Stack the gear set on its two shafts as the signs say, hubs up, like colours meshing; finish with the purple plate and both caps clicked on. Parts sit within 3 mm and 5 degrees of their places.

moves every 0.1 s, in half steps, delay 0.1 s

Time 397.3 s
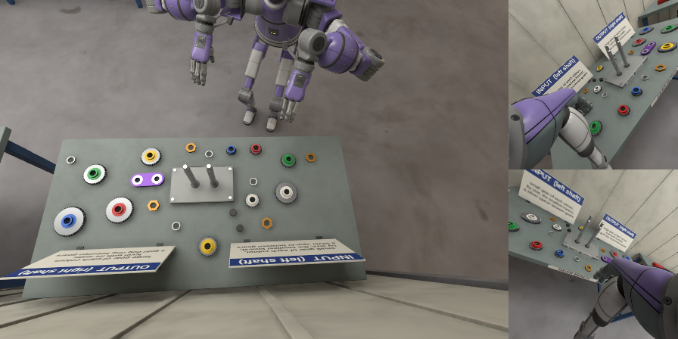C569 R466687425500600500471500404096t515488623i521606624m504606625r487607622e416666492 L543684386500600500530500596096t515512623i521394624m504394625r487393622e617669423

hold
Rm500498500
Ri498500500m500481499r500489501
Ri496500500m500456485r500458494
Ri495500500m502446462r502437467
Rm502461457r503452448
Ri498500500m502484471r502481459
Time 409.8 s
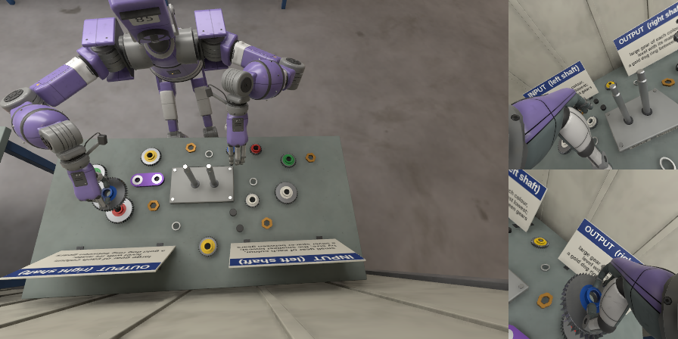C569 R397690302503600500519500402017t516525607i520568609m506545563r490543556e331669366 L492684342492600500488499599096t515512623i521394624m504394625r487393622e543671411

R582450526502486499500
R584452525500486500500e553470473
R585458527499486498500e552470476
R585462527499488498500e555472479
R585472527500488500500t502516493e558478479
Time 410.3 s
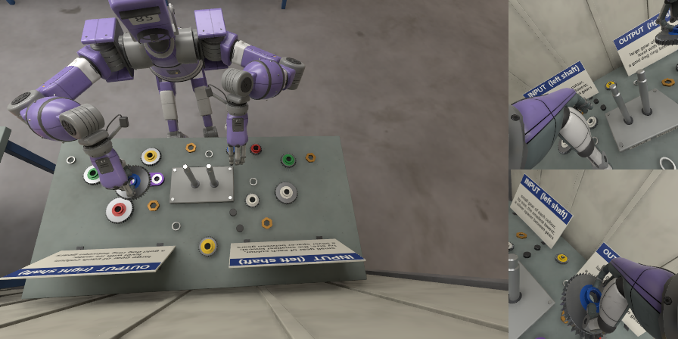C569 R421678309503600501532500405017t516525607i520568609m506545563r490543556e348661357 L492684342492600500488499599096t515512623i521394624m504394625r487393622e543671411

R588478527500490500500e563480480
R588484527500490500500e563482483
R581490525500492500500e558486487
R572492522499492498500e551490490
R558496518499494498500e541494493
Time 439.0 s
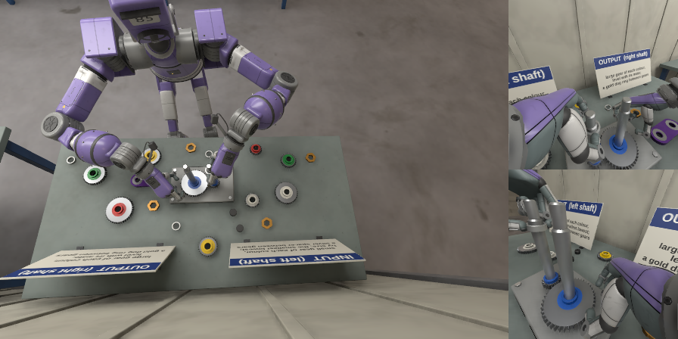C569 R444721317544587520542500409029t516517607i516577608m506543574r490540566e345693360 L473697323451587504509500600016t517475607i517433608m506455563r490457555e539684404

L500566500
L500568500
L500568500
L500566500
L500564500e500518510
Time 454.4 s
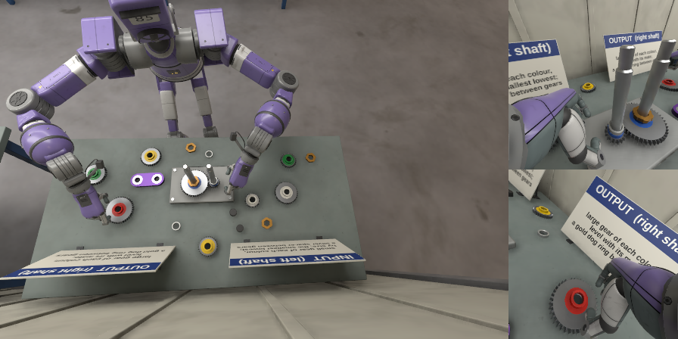C569 R383726295503600501530500405028t516517607i516577608m506544575r490540566e323682373 L486718322451587504509500600026t516482606i516424607m506456574r490460566e542690412

R521544507
R508534504
R500520500
hold
R498506501
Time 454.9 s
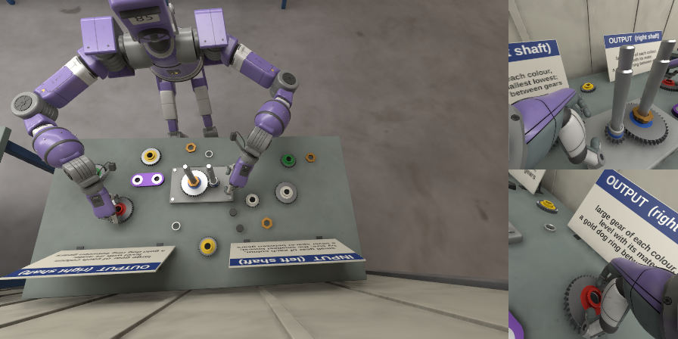C569 R386733296503600501529500404028t516517606i516576607m506544575r490540566e324684373 L486718322451587504509500600026t516482606i516424607m506456574r490460566e542690412

hold
Rt500503500i500497500
Rt501508500i501492500
Rt501512500i501488500
Ri501489501
Rt500499500i500500499m500500499r500500499
Rt501505497i501495496m500500497r500500497
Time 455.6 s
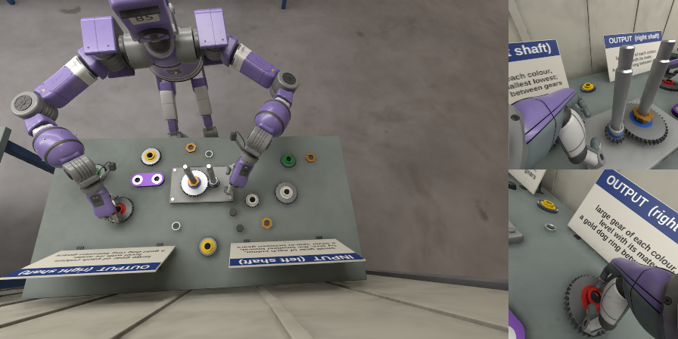C569 R386733297503600501529500404017t516523607i517568608m506544575r490540566e324684373 L486718322451587504509500600026t516482606i516424607m506456574r490460566e542690412

Rt501512495i502489494
Rt501513496i502488495m500500497r500500497
Rt502516495i503484494m500500497r500500497
Rm500500497r500500497
Rm500500497r500500497
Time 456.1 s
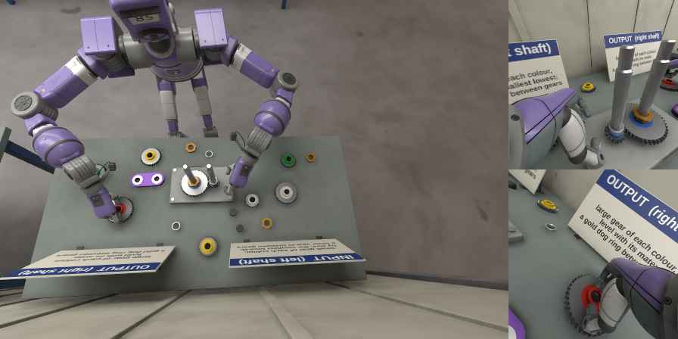C569 R386733297503600501530500404017t517524606i517568607m506544570r490540562e324684373 L486718322451587504509500600026t516482606i516424607m506456574r490460566e542690412

Rm500500497r500501497
hold
R500504500m500500497r500501498
R500498500
R500490500
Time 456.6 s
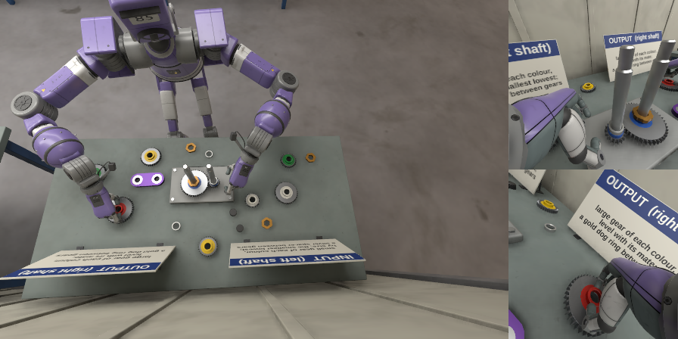C569 R386733297503600501529500404017t517524607i518568608m506544565r490541558e324684373 L486718322451587504509500600026t516482606i516424607m506456574r490460566e542690412

R502478499i502484492m500501498r500501499
R503466500
R510452503
R514446504500498500500
R523432507
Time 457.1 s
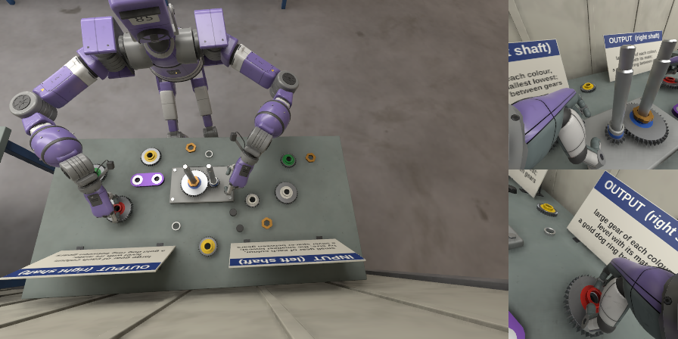C569 R387728297503600501529501404017t517524607i517568608m506545563r490542556e324683372 L486718322451587504509500600026t516482606i516424607m506456574r490460566e542690412

R532428511500498500500
R544424516
R551428518500496500500
R556428519
R560424521500496500500t500516493r500501499
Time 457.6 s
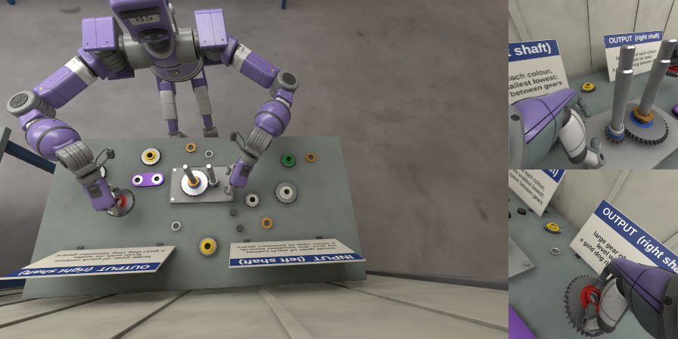C569 R395712300503600501531500405017t518524607i517568608m506545563r490542556e328678368 L486718322451587504509500600026t516482606i516424607m506456574r490460566e542690412

R562426523500496500500
R563426524500496500500
R562428523500496500500e541460475
R562428523500496500500
R563428521500496500500
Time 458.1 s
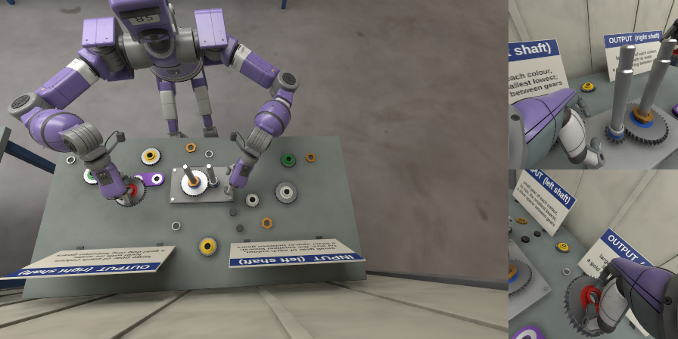C569 R412693306502600501535500406017t517524607i517568608m506545563r490543555e340668360 L486718322451587504509500600026t516482606i516424607m506456574r490460566e542691412

R564428523500496500500
R566434524500496500500
R567438526499494498500
R568452525
R570464523500496500500
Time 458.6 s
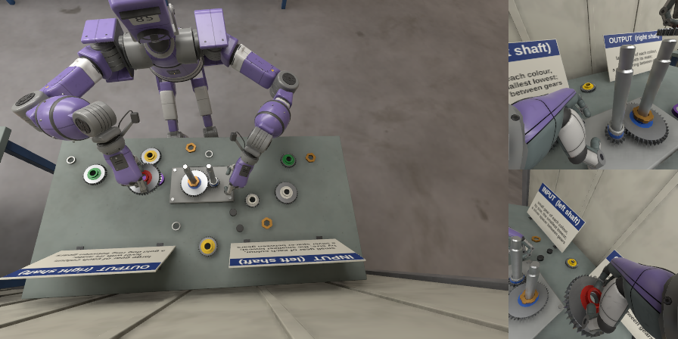C569 R427678311502600501538500408017t517524607i517568608m506545563r490543555e351660356 L486718322451587504509500600026t516482606i516424607m506456574r490460566e542690412

R568480525500496500500
R566492524
R556500522500498500500
R545504518500498500500
R533506512
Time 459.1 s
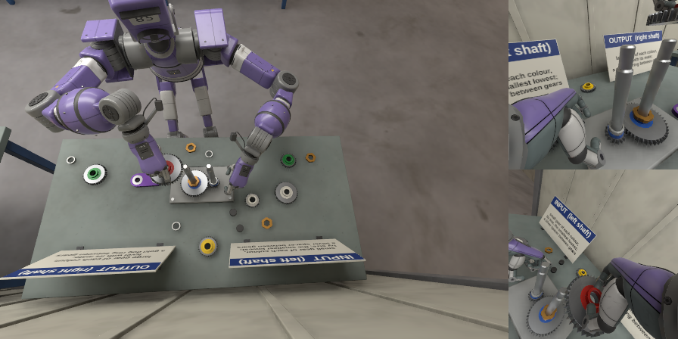C569 R445674318502600502541501409017t517524607i517568608m506545563r490543555e366656353 L486718322451587504509500600026t516482606i516424607m506456574r490460566e542690412

R522502508
R511498504
R504496502
hold
R498496501500498500500
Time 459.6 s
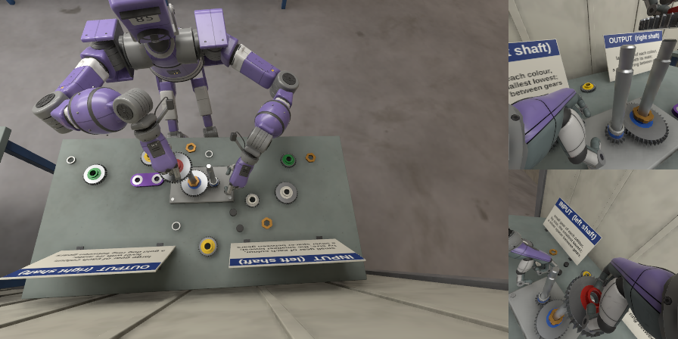C569 R450676319503600501541500409017t517524607i517568608m506545563r490543555e369656353 L486718322451587504509500600026t516482606i516424607m506456574r490460566e542690412

hold
hold
R501494502
hold
hold
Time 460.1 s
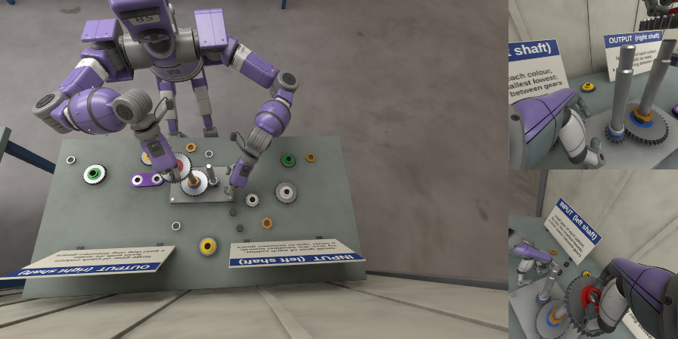C569 R449676319502600502542500409017t517524607i517568608m506545563r490543555e368656353 L486718322451587504509500600026t516482606i516424607m506456574r490460566e542690412

hold
hold
hold
hold
hold
R498494501
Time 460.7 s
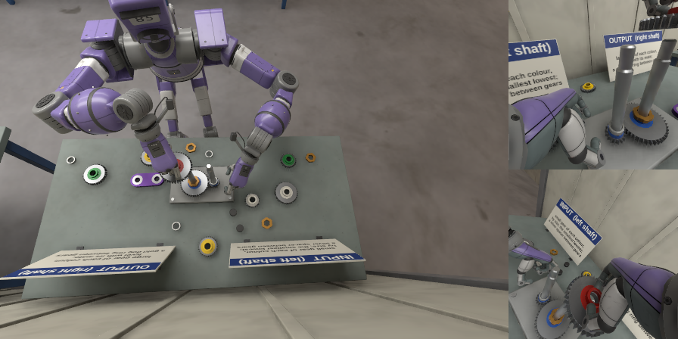C569 R450676319502600502542500409017t517524607i517568608m506545563r490543555e368656353 L486718322451587504509500600026t516482606i516424607m506456574r490460566e542690412

hold
Rt499516493i503483491
hold
R502494503
R512496506
R522498511
R526500513
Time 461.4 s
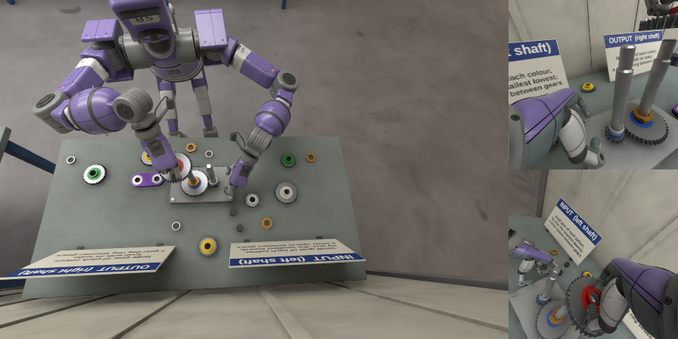C569 R451676320503600502542500409017t515524607i517568609m506545563r490543555e370656352 L486718322451587504509500600026t516482606i516424607m506456574r490460566e542690412

R522498511
R516498508
R509498505
R505510503
R501522502
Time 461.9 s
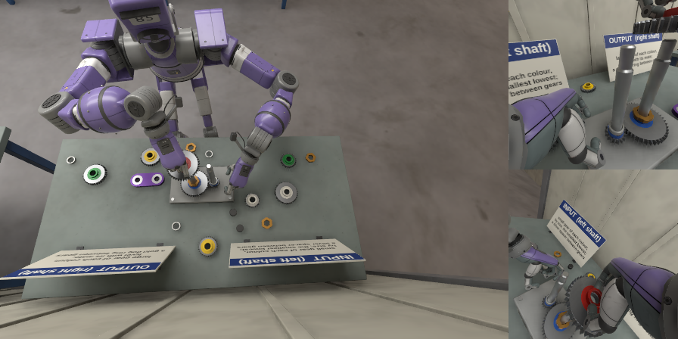C569 R455677322503600501542500409017t515524607i517568609m506545563r490543555e373656352 L486718322451587504509500600026t516482606i516424607m506456574r490460566e542690412

R500534500
R500536500
R498540501
R498538501
R500528500
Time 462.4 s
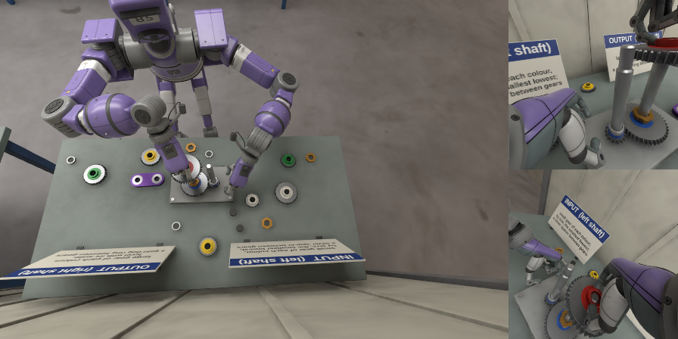C569 R456686322502600502542500409017t515524607i517568609m506545563r490543555e372660351 L486718322451587504509500600026t516482606i516424607m506456574r490460566e542690412

R501516502
hold
hold
hold
R502506496504500489500t502518492i504482489
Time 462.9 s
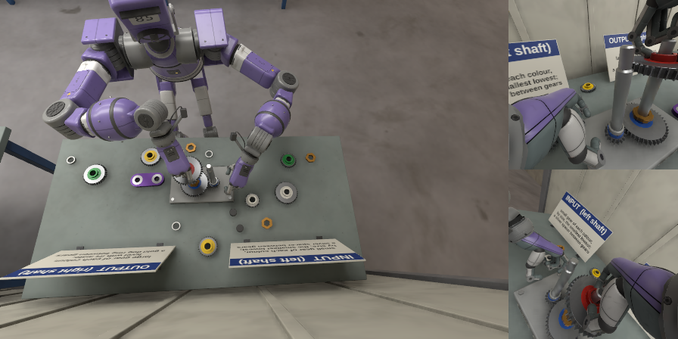C569 R455690322503600502542500409018t515524607i517568609m506546561r490543555e371662351 L486718322451587504509500600026t516482606i516424607m506456574r490460566e542690412

R502510493509500480500i504481488
R502512493513500474500t502519492
R503514495512502473500
R503518495512502473500
R503514495512500473500
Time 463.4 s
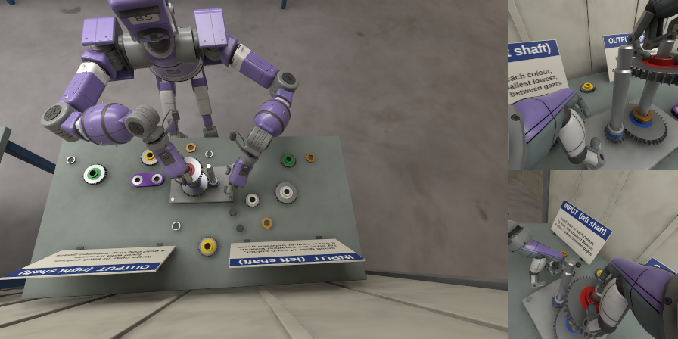C569 R456691322518598509542501409018t516523608i517567608m506545562r490543555e365668351 L486718322451587504509500600026t516482606i516424607m506456574r490460566e542691412

R503510495510500474500
R505512496510500474500
R505516496510500477500t503520491i504483490
R505522496508500481500
R506536498504500489500
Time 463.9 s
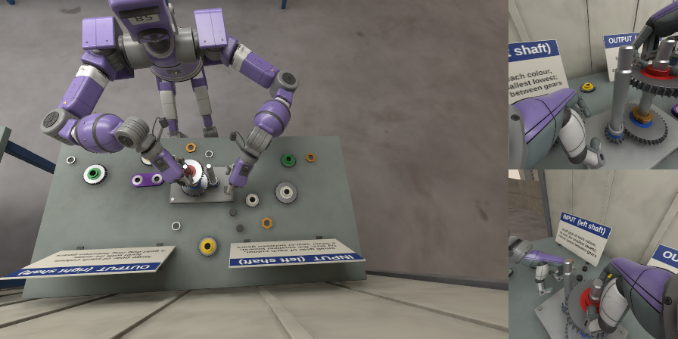C569 R457695322539590519542500409018t515523608i519566607m506545563r490543555e358678353 L486717322451587504509500600026t516482606i516424607m506456574r490460566e542690412

R505552496
R505564496502500499500t503521490i499485492
R505566496
R505566496
R502560496
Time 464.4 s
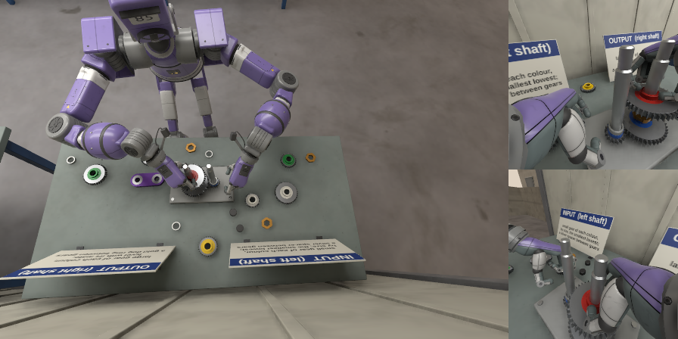C569 R457709322543588521542501409018t515523609i519566607m506545563r490543555e355687354 L486717322451587504509500600026t516482606i516424607m506456574r490460566e542690412

R502540496
hold
hold
hold
R498506501t502517492i502488495
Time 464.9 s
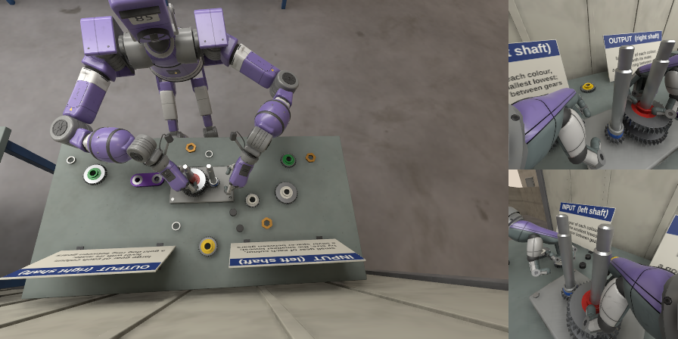C569 R457717322543588520542500409018t516522609i518565607m506545563r490543555e355691355 L486717322451587504509500600026t516482606i516424607m506456574r490460566e542690412

R495506504t501506498i501496499
R495504504t500499500i500500501
R493500501t499498500i499501500
R478486492t499497500i499501500e484484502
R461472483t499497500i499502500e474476506
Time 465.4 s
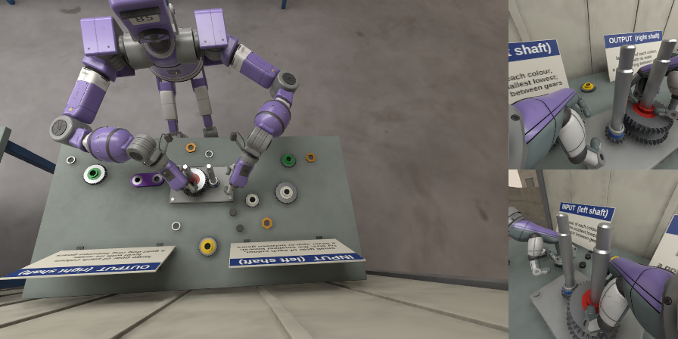C569 R457717323543588520542500409019t516522609i518567607m506545563r490543555e354691356 L486718322451587504509500600026t516482606i516424607m506456574r490460566e542691412

R444470475t500495500i500506500m500500502r500499502
R440480473t499496499i499508500m500499506r500499505
R459492481t500498498i499507500m500498507r500499505
Rm500499507r500499505
Rt501501499m500500505r500499505
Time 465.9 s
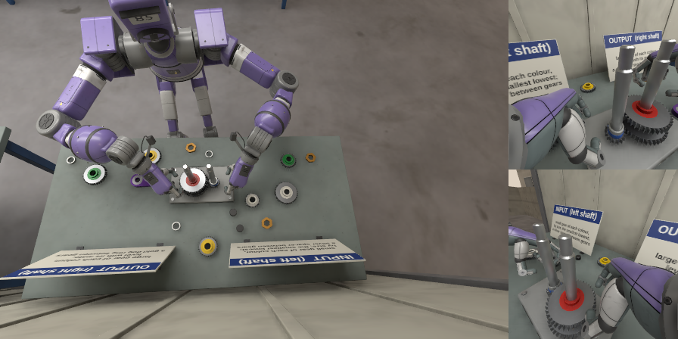C569 R445711317543588521542500409028t515516607i516576607m506543569r490542560e345687358 L486718322451587504509500600026t516482606i516424607m506456574r490460566e542690412

Rm500500504r500499504 L500500500
Rm500500502r500499503
hold
hold
R502502499
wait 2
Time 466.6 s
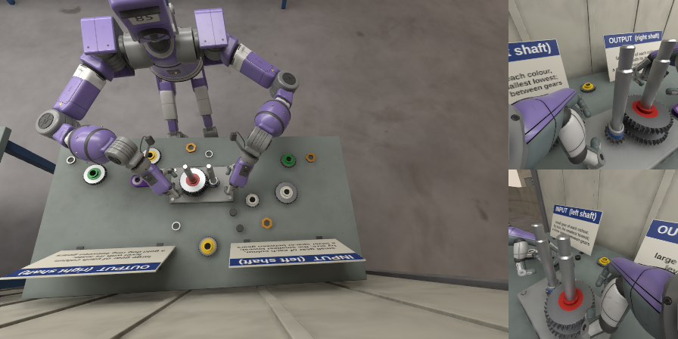C569 R445712317543588521542501409028t516517607i516577607m506543574r490540566e346687358 L486718322451587504509500600026t516482606i516424607m506456574r490460566e542690412

hold
L518500519t500501500
L538502541
L556502560
L565504568t500501500
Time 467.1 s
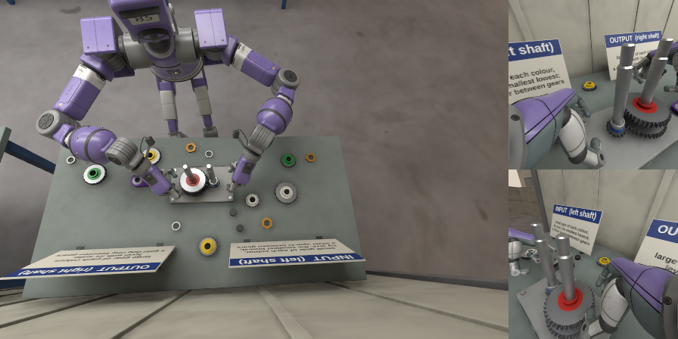C569 R445712317543588521542501409028t516517607i516577607m506543574r490540566e346687358 L491718327452587504509500600027t516482606i516424607m506456574r490460566e545689420

L569502573
L569504573
L571504576
L570504575
L570502575
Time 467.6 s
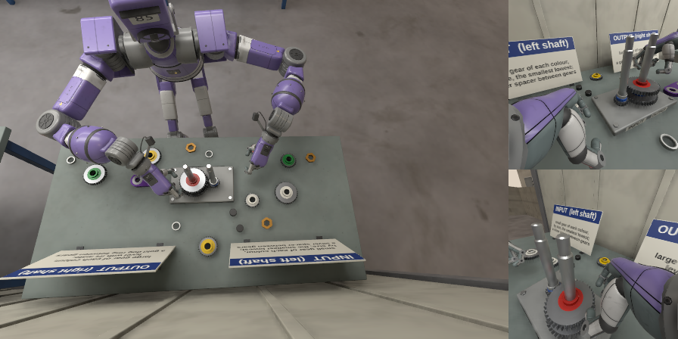C569 R445712317543588521542501409028t516517607i516577607m506543574r490540566e346687358 L507719344452587504509500600027t516483606i516424607m506456574r490460566e551684438

L565502571
L560502565
L547504552
L529502530
L512502511
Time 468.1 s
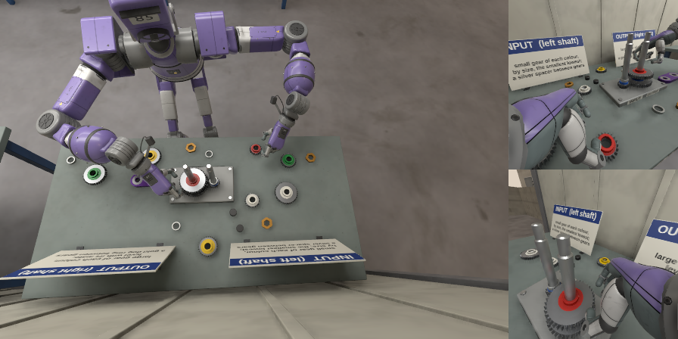C569 R445712317543588521542501409028t516517607i516577607m506543574r490540566e346687358 L523719362451587504509501600027t516483606i516424607m506456574r490460566e550671458

hold
hold
hold
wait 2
L480516501
L463534502
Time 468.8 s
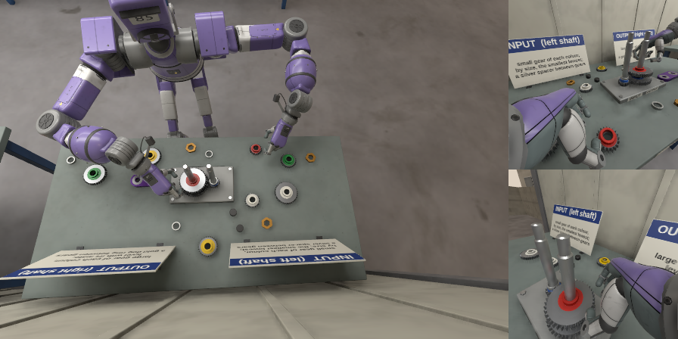C569 R445712317543588521542501409028t516517607i516577607m506543574r490540566e346687358 L524720363451587504509500600027t516483606i516424607m506456574r490460566e551671458

L456546502
L461548503
L476542502
L490532500
L500518500500500497500
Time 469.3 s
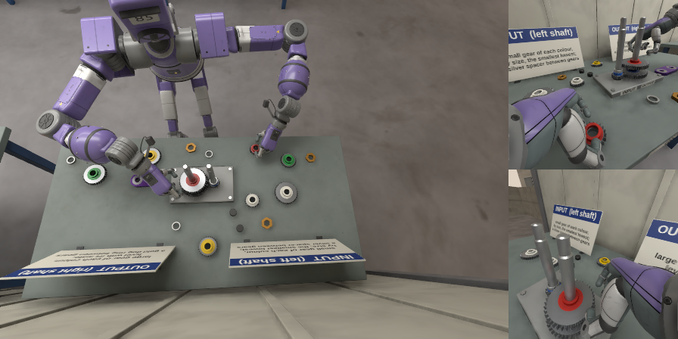C569 R445712317543588521542501409028t516517607i516577607m506543574r490540566e346687358 L515730363451587504509500600027t516483606i516424607m506456574r490460566e551673457

hold
L500500500
hold
Lt500497500i500503500
Lt501492500i501508500
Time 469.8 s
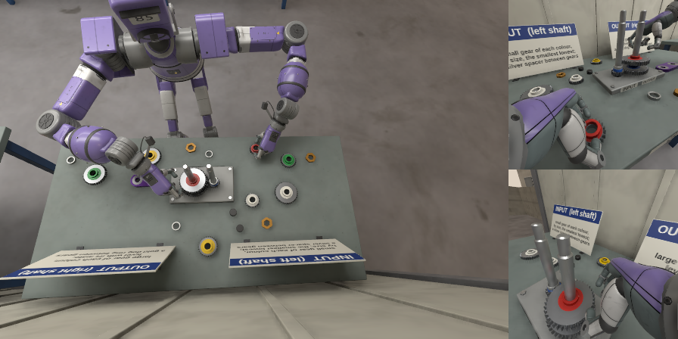C569 R445712317543588521542501409028t516517607i516577607m506543574r490540566e346687358 L515732363452588505509500600027t516482606i516424607m506456574r490460566e551673456

Lt501488500i501512500
Li501510500
Lt500502500i500500499
Lt500500498i501504497m500500499r500500499
Lt501494496i502509495m500500497r500500497
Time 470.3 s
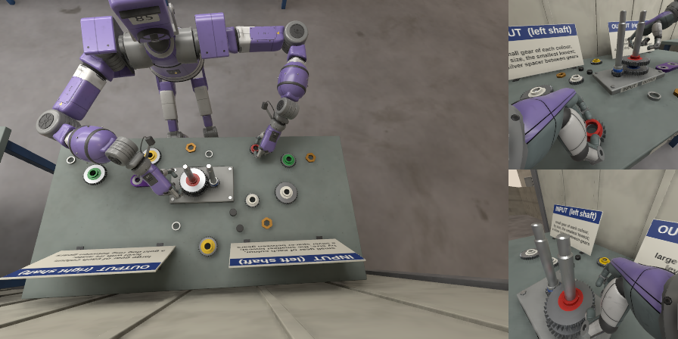C569 R445712317543588521542501409028t516517607i516577607m506543574r490540566e346687358 L515732363452588505509500600018t517477607i517431608m506456574r490460566e551673456

Lt501490496i502512495
Li502510496m500500497r500500497
Lt500487495i502514495m500500497r500500497
Lm500500497
Lt500487495m500500497r500500497
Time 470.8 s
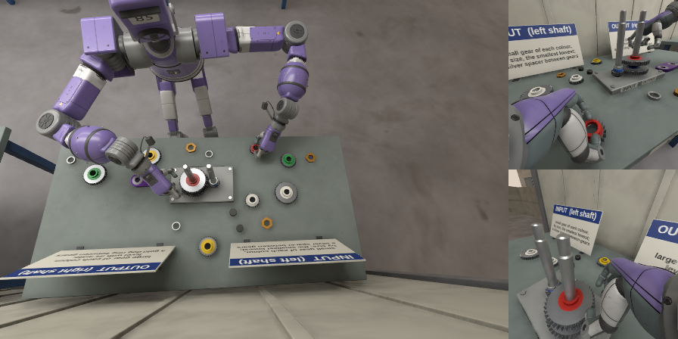C569 R445712317543588521542501409028t516517607i516577607m506543574r490540566e346687358 L515732363452588505509500600017t517476607i517433607m507456569r490460561e551673456

Lm500500497
L500498500m500500497r500499497
L500486500
L499470498m500499498
L495450494m500499498r500499499
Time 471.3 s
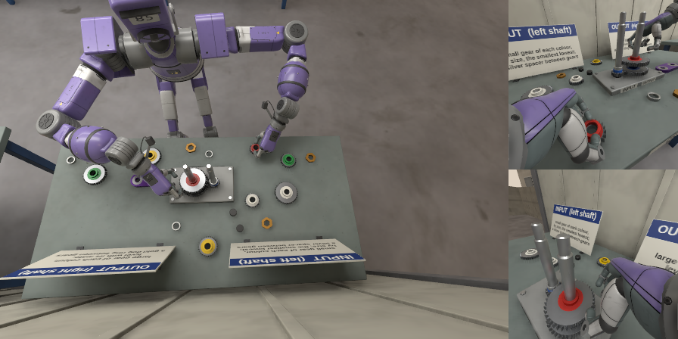C569 R445712317543588521542501409028t516517607i516577607m506543574r490540566e346687358 L515730363452588505509500600016t517476607i517433608m507456565r490459557e551673457

L490438488
L481426477
L471418467r500499499
L462414456
L457414450e503528431
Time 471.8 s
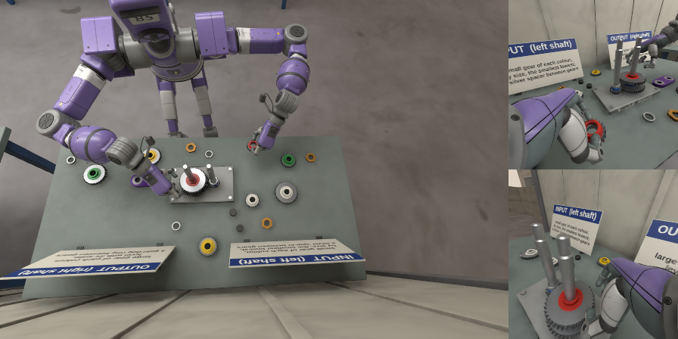C569 R445712317543588521542501409028t516517607i516577607m506543574r490540566e346687358 L510713358453588505509500600017t517476607i517433608m507455563r490457556e551674454

L456416448
L452414446
L452416446
L452416446
L452420443
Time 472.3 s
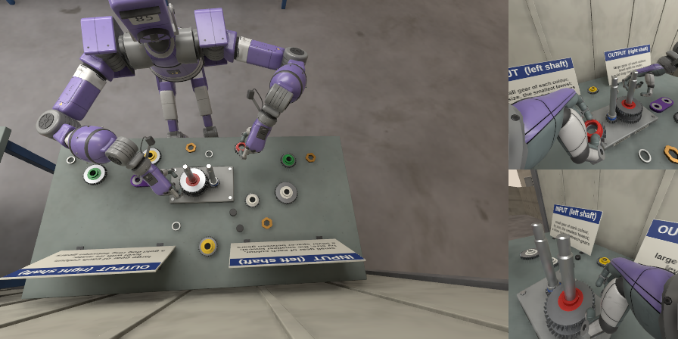C569 R445712317543588521542501409028t516517607i516577607m506543574r490540566e346687358 L499691344452588505509499600017t517476607i517433608m507455563r490457555e550680432

L448424442498500501500
L447440440
L444454437
L449476443
L456488451e468486451
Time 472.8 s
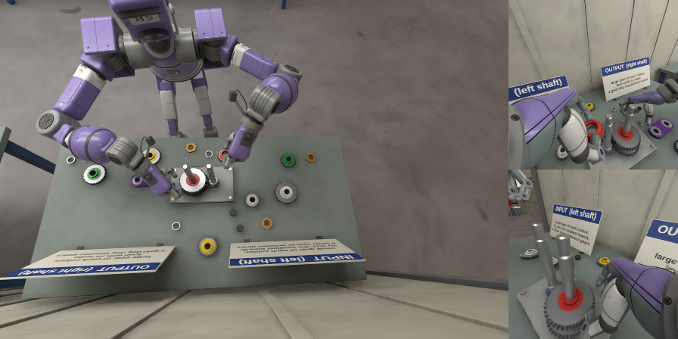C569 R445712317543588521542501409028t516517607i516577607m506543574r490540566e346687358 L484675327452588505509500600017t517476607i517433608m507455563r490457555e539676404

L472496468
L486498483
L494500492
L496500495
hold
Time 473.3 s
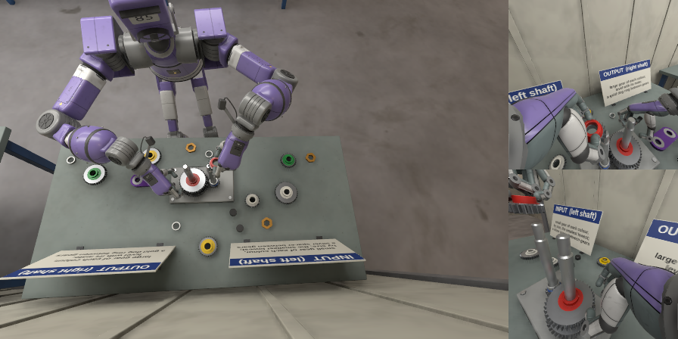C569 R445712317543588521542501409028t516517607i516577607m506543574r490540566e346687358 L480675322452588504509500600017t517476607i517433608m507455563r490457555e536674399

hold
L500500500
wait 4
L488502502
L476504502
L467504503
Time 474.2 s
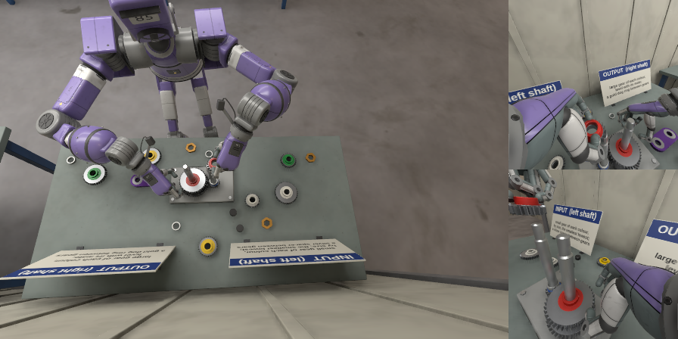C569 R445712317543588521542501409028t516517607i516577607m506543574r490540566e346687358 L477676322452588504509500600017t517476607i517433608m507455563r490457555e535675399

L470504504
L481514502
L493524501
L500538500
L501548502
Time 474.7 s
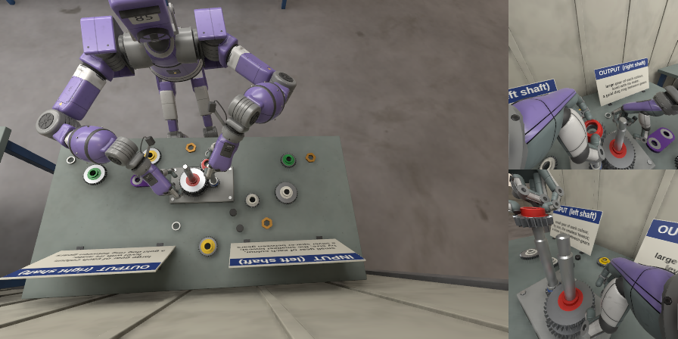C569 R445712317543588521542501409028t516517607i516577607m506543574r490540566e346687358 L473679323452588504509500600017t517476607i517433608m507455563r490457555e535676398

L500556500
L500558500
L500540500
hold
L500500500
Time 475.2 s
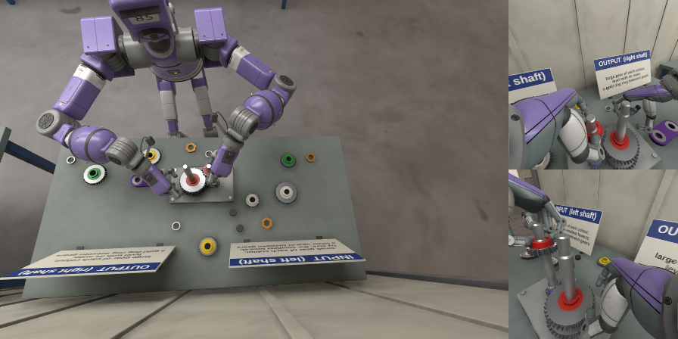C569 R445712317543588521542501409028t516517607i516577607m506543574r490540566e346687358 L473691323452588504509500600017t517476607i517433608m507455563r490457555e537683401

hold
L500504500e504496505
L500522500
L500544500
L500560500
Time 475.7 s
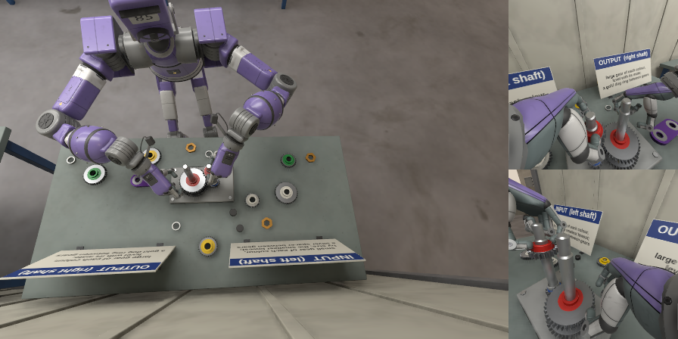C569 R445712317543588521542501409028t516517607i516577607m506543574r490540566e346687358 L473696323452588504509500600017t517476607i517433608m507455563r490457555e537684402

L500562500
L500564500
L500566500
L500564500
L500556500t499487494i503514493
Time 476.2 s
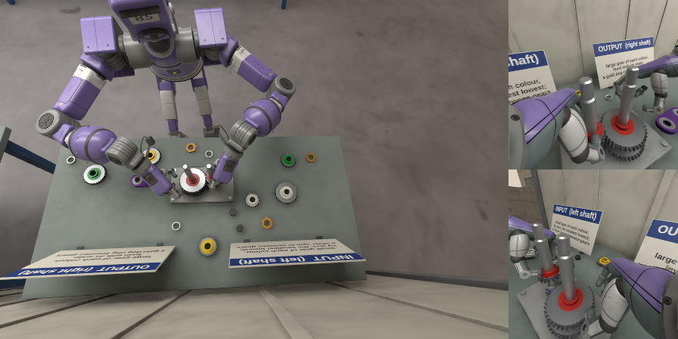C569 R445712317543588521542501409028t516517607i516577607m506543574r490540566e346687358 L473711323452588504509500600017t517476607i517433608m507455563r490457555e538691405

L500536500
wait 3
Lt500493497i501508497
Lt499500500i500501500
L500500500t500501500i500499500
L504496499t500502500i500498500e504492502
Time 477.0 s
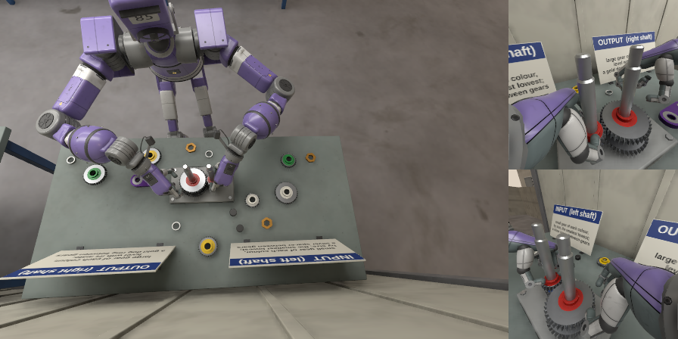C569 R445712317543588521542501409028t516517607i516577607m506543574r490540566e346687358 L473717323452588504509500600017t517476607i518432608m507455563r490457555e538694407

L522482498t500503500i500498500e508484504
L542470495t499503500i499497500e512480508
L559470494t499506500i499492500m500501504r500501504
L565480494t499504499i499493499m500500506r500501505
L544492498i499496499m500500506r500501506
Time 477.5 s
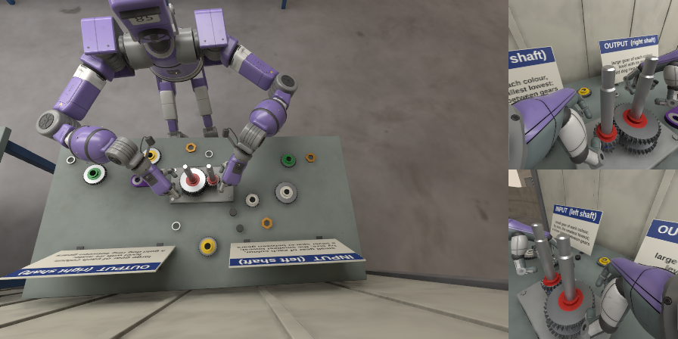C569 R445712317543588521542501409028t516517607i516577607m506543574r490540566e346687358 L484712322452588504509500600028t516483607i517424608m507456567r490458559e541690409

Lm500500506r500501505
L502500499m500501505r500501505
hold
R498500504 L501498494t501500500m500500502
R496500527 L500488472t500497500i500503500m499500500
